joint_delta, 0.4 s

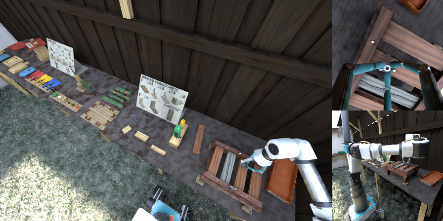R joints 101 59 -80 94 -88 102 37, 554 -288 156, 0 0 -100, -100 2 0, 12, tips 0 -13 199, 10 6 199, -12 7 199. Torso joints 244. Base. Camera 161 27 986, 49 29 -82, 50 -87 -1

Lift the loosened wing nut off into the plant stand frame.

R484505497507491482501488t500507498i494497498m509494496 B500500500
